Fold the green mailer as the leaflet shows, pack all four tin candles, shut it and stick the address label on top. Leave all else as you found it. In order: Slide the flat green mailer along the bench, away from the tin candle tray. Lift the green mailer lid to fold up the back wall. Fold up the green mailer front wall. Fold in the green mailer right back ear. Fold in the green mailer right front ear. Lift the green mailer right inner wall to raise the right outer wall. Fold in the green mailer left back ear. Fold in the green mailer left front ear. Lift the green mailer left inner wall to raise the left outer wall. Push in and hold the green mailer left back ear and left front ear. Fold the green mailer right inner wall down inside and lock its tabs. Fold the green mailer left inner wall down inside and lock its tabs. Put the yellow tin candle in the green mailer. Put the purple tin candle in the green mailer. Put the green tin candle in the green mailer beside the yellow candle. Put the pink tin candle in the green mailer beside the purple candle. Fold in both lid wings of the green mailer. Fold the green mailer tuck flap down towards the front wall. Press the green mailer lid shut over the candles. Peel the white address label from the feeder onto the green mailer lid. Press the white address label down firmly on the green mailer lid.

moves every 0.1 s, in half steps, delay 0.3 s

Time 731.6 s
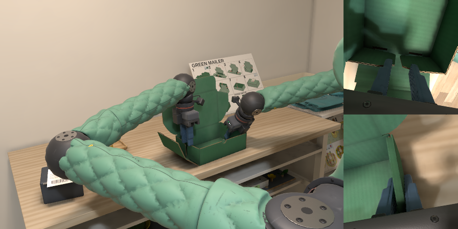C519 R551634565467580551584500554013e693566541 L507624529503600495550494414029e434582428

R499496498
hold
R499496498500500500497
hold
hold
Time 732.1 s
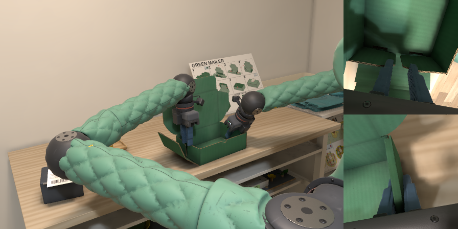C519 R551634566467580550584500554009e693567541 L507624529503600495551494414025e434582428

hold
R499500498
R499504498
R501508497
R501514497
R499522498
R499530498
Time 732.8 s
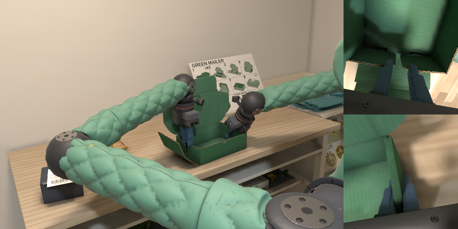C519 R551634566467580550584500554009e693567541 L507624529503600495551494414025e434582428

R499536498
R499542498500500500506
R499542498
R499542498
hold
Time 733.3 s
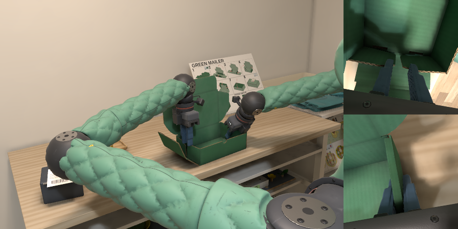C519 R551635566467580550584500555009e693567541 L507624529503600495551494414025e434582429

hold
hold
hold
hold
R499530503 L502506499503500501500
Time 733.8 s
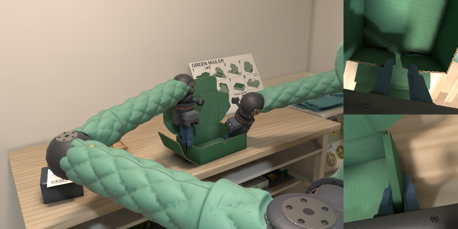C519 R551636565469582548584500554009e692568542 L507624529503600495551494414025e435582429

R501524504 L504510501504500501497
R501522504 L505512502505500502500
R499518503 L505514502
R499518503 L504512501503500501500
hold
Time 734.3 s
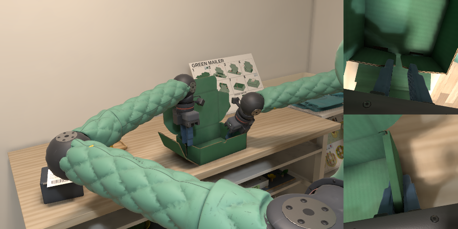C519 R551636565469582548584500555009e693568542 L507624529502600496551496414024e434582428

L501512497
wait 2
L501500497
L501486497500498500540
L500458494501488496540
L500426489502474489540e493480487
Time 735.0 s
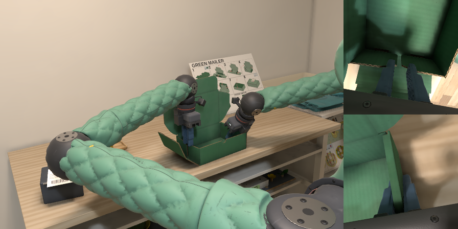C519 R551636565468582548584500555009e693568541 L508625530501600499551498414021e435582429

L495402485504458482500e487472475
L487392481505446477500e481472464
L468420475507432470500e466496440
L447460470507422466500e451524413
R499518503 L431488467506418464500e448538400
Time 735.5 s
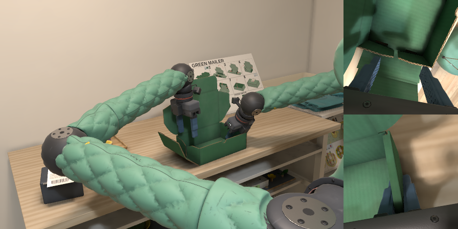C519 R551636565468582548584500555009e693568541 L508611528509600501565495424066e433577425

L431496467506418464500e452536394
L434502468507418466500
L432498469507418466500
L434514470507420466500
L439534477508426468500e478534400
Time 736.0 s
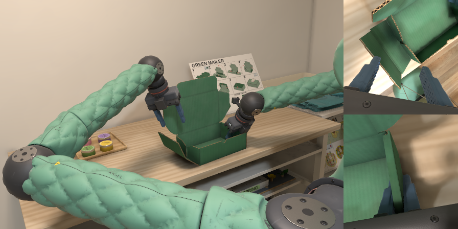C519 R552636565469582548584500554009e693568541 L494600521531593521595472483066e420580401

Re493510505 L463572492505454479500
Re491506505 L487598507501482491500e497548484
L503596514e501548508
Re493520505 L507574513
L516528516e503514522
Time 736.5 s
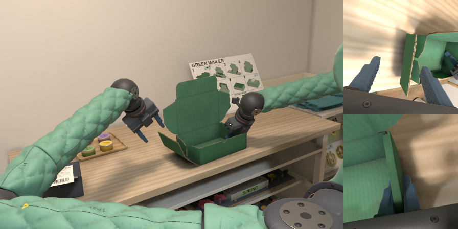C519 R552636565469582548584500554009e693568541 L478606515533581548576447538066e413589374

L530492519e507508538
L545478527503500497500e510510545
Re493514505 L554470534507502491500e512504547
L562478538509502488500
L560490538507502489500
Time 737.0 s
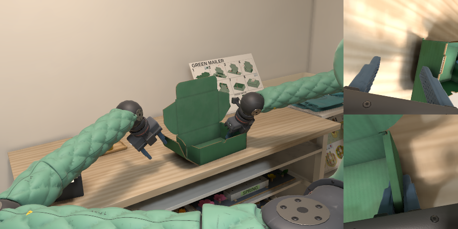C519 R551636565469582548584500554009e693568541 L481623519533581549574446540066e413595377

L561492540509502488500
L560506538507502491494
L554514532e515514550
L549514530499500503488e517502554
L533514522493498511500e516486552
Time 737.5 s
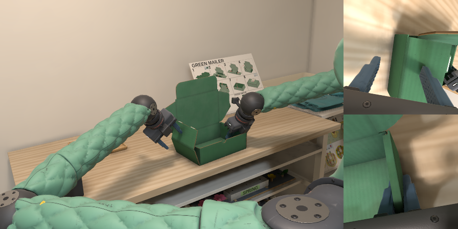C519 R551636565469582548584500555009e693567541 L496619529541574553569436535066e416598389

L520514514488496519500e520474557
L514510510481496526500
L510504505480496528500
L505504502486498520500
L502500499494500508497
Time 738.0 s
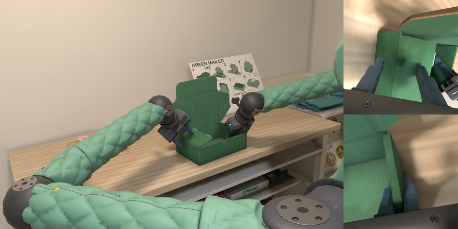C519 R551636565469582548584500554009e693567541 L507623536537578551571441538054e420595402

hold
hold
L499500498
hold
hold
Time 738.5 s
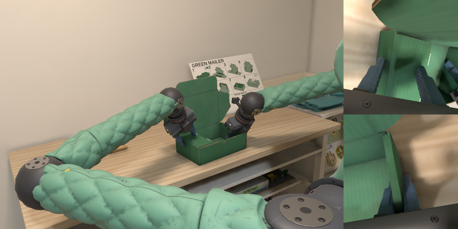C519 R551636565469582548584500554009e693567541 L508623537525586544578455544051e423589409

L501506502495496515500
L501514502489494529496
L503516503493494534500
L500520500500492532491
L499522498504492530500e516478528
L499524498504494528490
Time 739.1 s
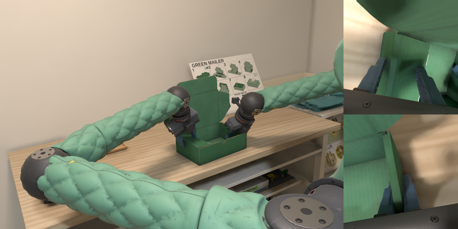C519 R552636565469582548584500554009e693567541 L508625537515590541581465547051e426586414

L497518499502494525493
L502516499502496518500
L499512498502496516500
L497510497502496518494
L494506496503496522500
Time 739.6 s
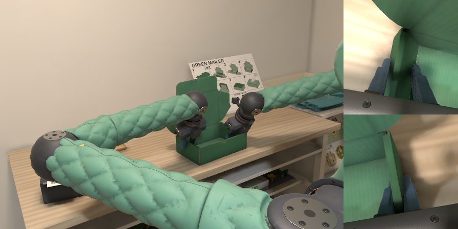C519 R552636565469582548584500554009e693567541 L507630537485589543584489553033e430578420

L494506494505496521491
L494506496509498514500
L499506496512500504481e497510497
L495506493509502501500
L494508494
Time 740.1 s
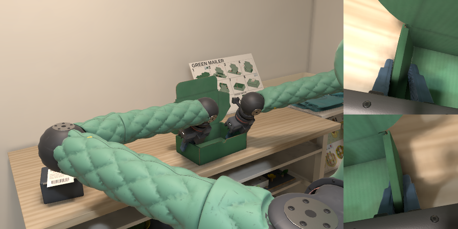C519 R552636565469582548584500554009e693567541 L506632536469584545583502555027e433575425

L494508496
L497510497
hold
hold
L499516498498500501497
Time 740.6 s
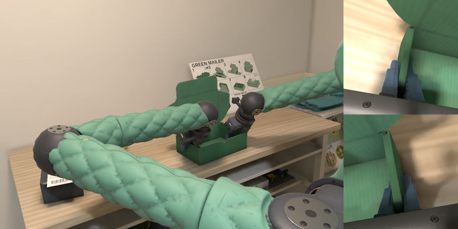C519 R552636566469582548584500554009e693567541 L505632535467580551584499554009e431575422

L499522498
L499530498498500501505
L499538498
L499546498
L500542500e503518508
L498538501
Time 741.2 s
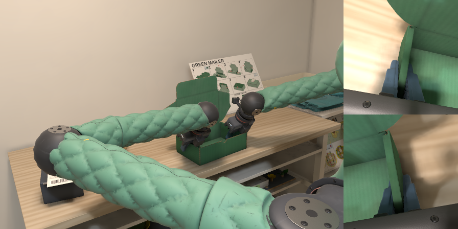C519 R552636566469582548584500554009e693567542 L504632535466579552584500554009e431576422

L498536501
L499536503
L497538503
hold
hold
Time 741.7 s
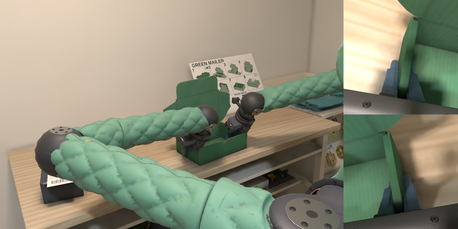C519 R552636566469582548584500554009e692568542 L505636535468581549584501554009e431577423

R499512503506500504513 L497524503505500502513
R499508503 L497512503
R499500503 L497502503
R500490500 L499492503
R504468492500500500500 L502470495499498498500
R509442482494498494500 L509444484492500494500e501472497
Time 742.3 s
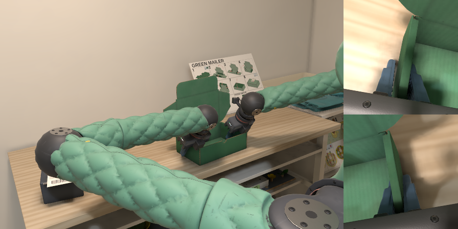C519 R552636566469582548584500554019e693568541 L505636535468582548584501554022e431577423

R515410471485500488500 L515412471485500488500e502458495
R522396465476502485513 L517396462478500485540e504452494
R527398474468514486500 L489410462473506484540
R530408488463528490500e487462494 L453432468473514484540
R524420508463542496500e488470496 L413460482481520488526
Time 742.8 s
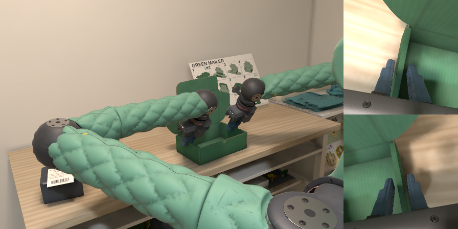C519 R554625563472586543584500554022e694562540 L507625533472586543584500555022e431571421

R519430525466550501500e485480499 L391482496490524495500
R518436534469556502500e483482500 L380494502493526498500
R516436535472558504500 L379494504496526499500
R516438533472556505500 L382496509496524499500
R514438533472556505500 L384498519496524499500
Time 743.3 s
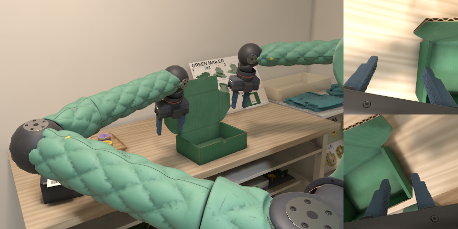C519 R561600564486597517597510522035e694551537 L488610527487595528592501540074e426567409

R513442536472556504500 L389506533496526499500e497522503
R507448533472556504500 L392512544496526499500e505518520
R499452534472558505500 L396516555496526499500e512522540
R492462530472558505500 L398520561496526499500e519524553
R473476526474554505500 L404520563496524501500e524522564
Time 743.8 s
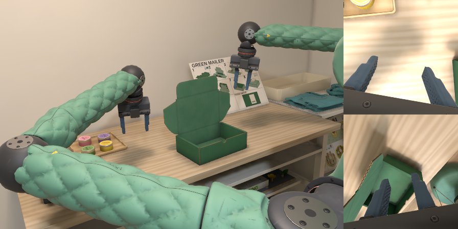C519 R565584574486599498593512466035e693547536 L457610534495597525599501517074e421572400

R457494523474552505500 L409518560496522501500e529520566
R453500518478546503500e446502515 L422514551498520501500e528516569
R460504514482536502500e453502512 L439512538498516501500
R476498504492520503500e465502510 L467504520
L493498505501502502500
